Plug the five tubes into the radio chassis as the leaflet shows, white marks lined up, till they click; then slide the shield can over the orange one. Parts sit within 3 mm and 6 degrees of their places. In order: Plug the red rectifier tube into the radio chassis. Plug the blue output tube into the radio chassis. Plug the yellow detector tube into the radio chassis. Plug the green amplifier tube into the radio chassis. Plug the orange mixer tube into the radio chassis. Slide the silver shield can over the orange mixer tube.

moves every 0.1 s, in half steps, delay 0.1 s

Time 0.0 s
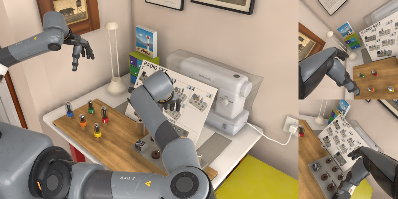C535 R509652443500600500537500593096t517487622i529606624m506607625r482607621e515612330 L429630509500600500462500408096t517513622i529394623m506393625r482393621e337622475

hold
B500500494
B500500480
L502500499 B500500460
R503500497 B500500445
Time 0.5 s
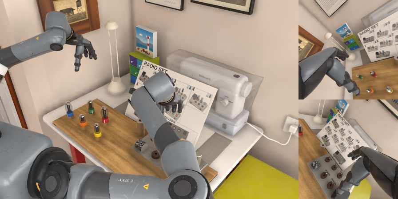C535 R511652439500600499540501592096t517487622i529606623m506607625r482607621e515612328 L434631508500600500459500409096t517513622i529394623m506393625r482393621e340622476

L507498495 B500500441
R502500495 B500500447
B500500460
R497498503 B500500479
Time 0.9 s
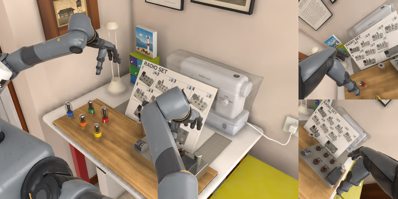C535 R523652417499600500555500584096t517487622i529606623m506607625r482607621e507613308 L459630498500600500444500417096t517513622i529394623m506393625r482393621e360622483

R496498506 L495500504
L495502504
hold
R500500500
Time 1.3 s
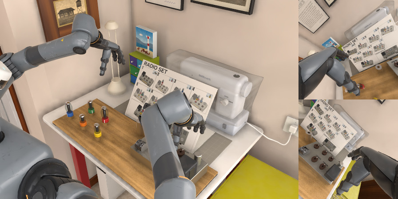C535 R524652415500600500557500582096t517487622i529606623m506607625r482607621e505612303 L461631497500600500442500418096t517513622i529394623m506393625r482393621e364622484

hold
hold
hold
hold
hold
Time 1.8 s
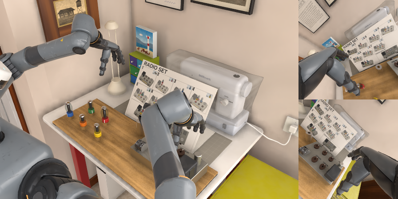C535 R524652415500600500557500582096t517487622i529606623m506607625r482607621e505612304 L460631497500600500442500418096t517513622i529394623m506393625r482393621e364622484

Lr501511501
Lr504542495
Lr505563468
Lr504551450
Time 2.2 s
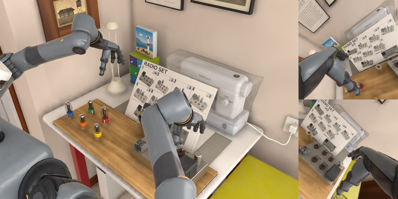C535 R524652415500600500557500582096t517487622i529606623m506607625r482607621e505612304 L461631497500600500442500418096t517513622i529394623m506393625r485422620e364622484

Lr501524457
hold
Lr500501493
Lr500500495
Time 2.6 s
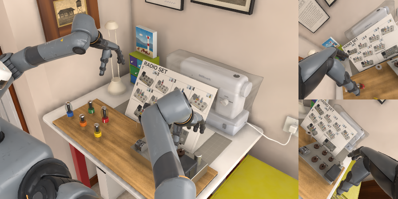C535 R524652415500600500557500582096t517487622i529606623m506607625r482607621e505612304 L461631497500600500442500418096t517513622i529394623m506393625r487461571e364622484

R500496500 L500496500r500499496
R500486500e500486500 L500486500e500486500
R500472500e500470500 L500472500e500472500
R499460498e500460500 L499460498e500460500
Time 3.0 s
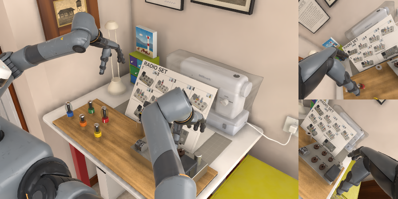C535 R524650415500600500557500582096t517487622i529606623m506607625r482607621e505611304 L461628497500600500442500418096t517513622i529394623m506393625r487460567e364621484

R497450499e500456500 L497450499e502454499
R498448501e501456502 L500448500e502452499
R500452500e501458502 L500450500e502454499
R500458500e500460500 L500458500e500460500
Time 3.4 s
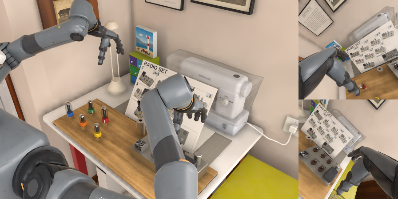C535 R524639415500600500557500582096t517487622i529606623m506607625r482607621e505602304 L461618497500600500442500418096t517513622i529394623m506393625r487460567e364611484

R500462500e500460500 L500462500e500462500
R500464500e500460500 L500464500e500462500
R500462500e500460500 L500462500e500460500
R500458500e500460500 L500458500e500460500
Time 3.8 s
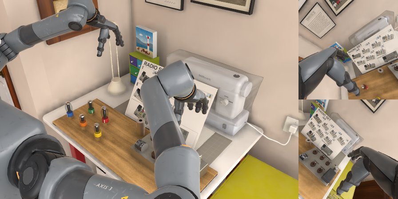C535 R524630415500600500557500582096t517487622i529606623m506607625r482607621e505593304 L461609497500600500442500418096t517513622i529394623m506393625r487460567e364602484

R500460500e500460500 L500460500e500460500
R500462500e500460500 L500460500e500460500
R500462500e500460500 L498462501e498462501
R500464500e500460500 L497464499e498462501
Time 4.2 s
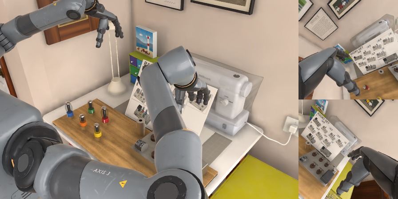C535 R524622415500600500557500582096t517487622i529606623m506607625r482607621e505585304 L461600497500600500442500418096t517513622i529394623m506393625r487460567e364593484

R499472498e499462498 L499474498e496466502
R499486498 L500486500
hold
hold
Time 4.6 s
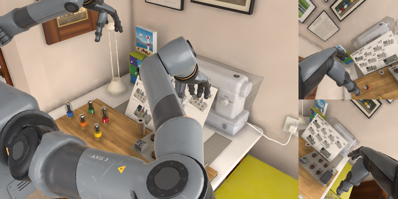C535 R524617415500600500557501582096t517487622i529606623m506607625r482607621e505577304 L460596497500600500442500418096t517513622i529394623m506393625r487460567e364587484

hold
hold
R503500497 L498504501500504500500t500499500i500501500m500501500
R507504491500498500500 L496512502500510500500t500494502i499506501m500507500
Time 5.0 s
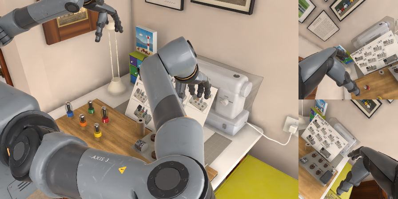C535 R524617415500600500557501582096t517487622i529606623m506607625r482607621e505578304 L461596497500600500442500418096t517513622i529394624m506393625r487460567e364587484

R513508486500496500500 L493524505500520500500t500488502i499511501m500512500
R520512481500494500500 L490536508500528500500t500486502i499514501m500512500
R526514474500494500500 L488554512500540500500t500489500i499512500m500512500
R528516469500492500500 L483570516500554500500t500491499i499511500m500512500
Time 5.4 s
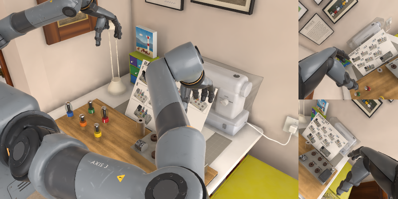C535 R528619412500600500554500584096t517487622i529606623m506607625r482607621e504580301 L459602499500600500429500430076t517500624i528408625m506406625r487460567e359591485

R528518469500492500500e490534476 L481582517499562498500t500492499i500504500m500506500
R530518468500492500500e490530480 L480586519499566498500t500495500i500504500m500505500
R531518470500492500500 L480588519500568500500t500497500m500502500
R531518470500492500500 L482590519500568500500t500489500i499507500m500506499r500500498
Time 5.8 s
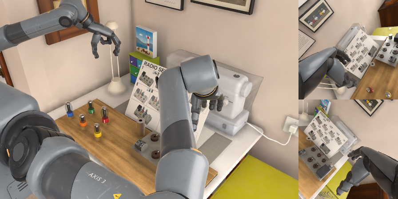C535 R534623405500600500549500587096t517487622i529606623m506607625r482607621e502586296 L455620502500600500405500470059t517491624i527415625m506415625r487460567e348600483

R533518469500492500500 L482590519500568500500t500498500i500501500m500501500r500500499
R532518467499494498500 L482590519500568500500t500490499i500505499m500505499r500500498
R530518468499494498500 L481588517500568500500t500504500i500498500m500499501r500500501
R530518468500492500500 L483588516500568500500e530524500
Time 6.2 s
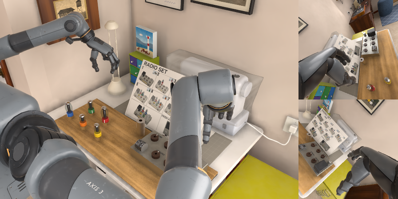C535 R541627398500600500544500590096t517487622i529606623m506607625r482607621e499591293 L451640506500600500402500521047t517484623i527420624m506419624r487460565e346608482

R530518468498492501500 L483590516500570500500
R531518470498492501500 L485588515502570499500m500499500
R533518469500492500500 L487590514502568499500
R531518470500492500500 L488588514500566500500
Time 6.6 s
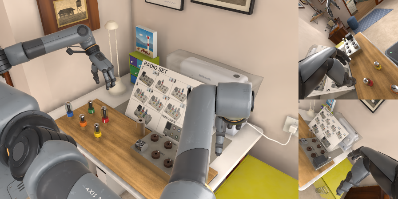C535 R548631391500600500538500593096t517487622i529606623m506607625r482607621e497594290 L447660509500600500426500567055t517489624i527417625m506417625r487460566e355615482

R530518468500492500500 L489584511500564500500
R530518468500492500500e496504495 L492576508502558499500
R526514474500494500500 L495558504503544501500
R519510479500496500500 L496540502503530501500
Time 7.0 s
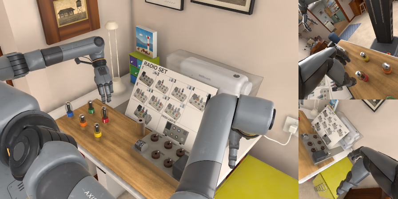C535 R554635385500600500532500595096t517487622i529606623m506607625r482607621e496596289 L445678511501600499462501593055t517489624i527417625m506417625r487460566e371618480

R512508486500496500500 L498526501503518501500
R507504491 L499516503502510499500
R504502494 L500510500
L498508501
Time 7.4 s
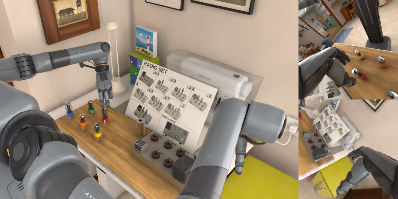C535 R557636382500600500530500595096t517487622i529606623m506607625r482607621e496597289 L445683512501600500474500597055t517489624i527417625m506417625r487460566e379619478

hold
hold
hold
L495520498t500495500i500505500m500505500
L492544497501502502500
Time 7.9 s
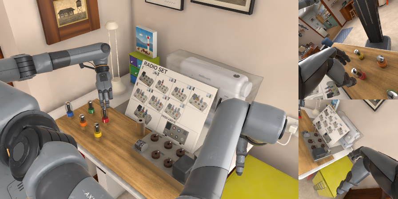C535 R557637382500600500530500595096t517487622i529606623m506607625r482607621e496597289 L445683512500600500474500597055t517489624i527417625m506417625r487460566e379619478

L495566498t500495500i500505500m500505500
L499572498500500500500t500496500i500505500m500506500
L499562498t500496500i500505500m500506500
L500540500t500496500i499505500m500506500
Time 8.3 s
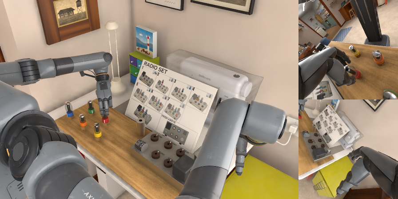C535 R557637382500600500530500595096t517487622i529606623m506607625r482607621e496597289 L443696511500600500475500597044t517484624i526423625m506423625r487460566e384623475

L500518500t500496500i499506500m500506500
Lt500496500i499506500m500506500
Lt500496500i499506500m500506500
L498500501t500496500i499506500m500506500
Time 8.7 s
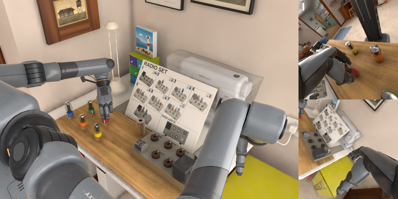C535 R557637382500600500530500595096t517487622i529606623m506607625r482607621e496597289 L444702511500600500475500597031t517479624i526431625m506431625r487460566e389623472

Lt500495500i499506500m500506500
Lt499500500i499506500m500500499
Lt500493499i500504499m500504498
Lt501480495i499509497m500510496r500500498
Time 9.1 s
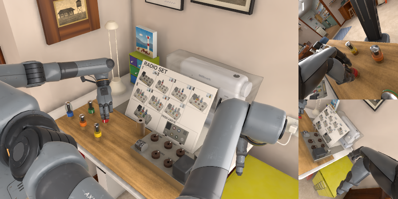C535 R557637382500600500530500595096t517487622i529606623m506607625r482607621e496597289 L444701511500600500475500597026t517478624i525436625m506435626r487460566e389623472

Lt503469490i499512495m500514494r500500497
Lt502476493i499510496m500511496
Lt503475493i499512496m500513495r500500497
Lr500500497
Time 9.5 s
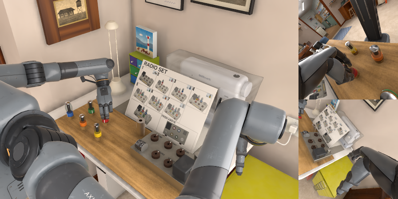C535 R557637382500600500530500595096t517487622i529606623m506607625r482607621e496597289 L443702511500600500475500597022t517475623i525437625m506436625r487460564e389623472

Lt503475492
Lt503474492i499513496m500514495r500500497
Lt503473492
Lt503473491i499514495r500499497
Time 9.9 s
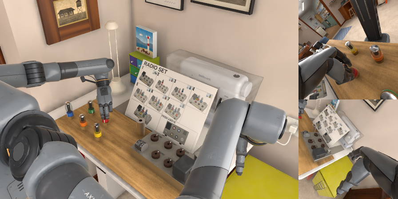C535 R557637382500600500530500595096t517487622i529606623m506607625r482607621e496597289 L443702511500600500475500597022t517475624i525437625m506436625r487460560e389623472

L500498500t503472491m500515494
L500492500t503471490r500499498
L500484500i499515495m500515493r500499499
L500474500500498500500t503470490r500499499
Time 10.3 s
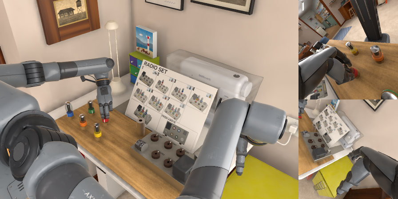C535 R557637382500600500530500595096t517487622i529606623m506607625r482607621e496597289 L444701511500600500475500597022t517475624i525437625m506436625r487459557e388623473

L500466500500496500500m500516493r500499499
L502460499500488500500e454492519
L508456492500476500500
L520446476500460500500t504469489i499515495m500517493
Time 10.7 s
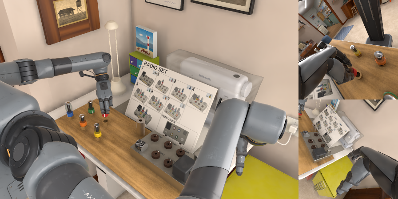C535 R557637382500600500530500595096t517487622i529606623m506607625r482607621e496597289 L444693511499600501468499595020t517474623i525438624m506436625r486457556e381623476

L535438459500448500500t504468488
L551440442498440501500
L566450429497434499500i499515494
L573464421499430498500
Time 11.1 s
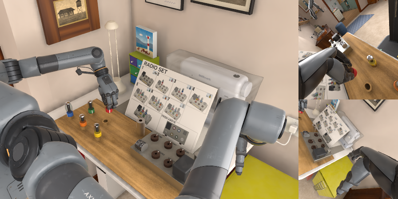C535 R557636382500600500530500595096t517487622i529606623m506607625r482607621e496597289 L453681501499600501433499575020t517474623i525438625m506436625r486457556e365624479

L574474419500430500500
L575482416500432500500
L578486417501432497500
L579492415501430497500
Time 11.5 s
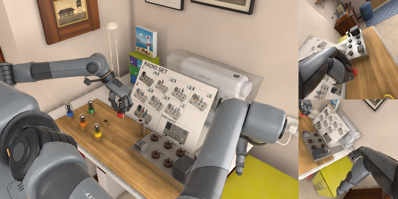C535 R557637382500600500530500595096t517487622i529606623m506607625r482607621e496597289 L469675483498600500405498532020t517474623i525438624m506436625r486457556e360627477

L579494415502430499500
L579496415502432499500
L579498415502432499500
L581502414504430498500
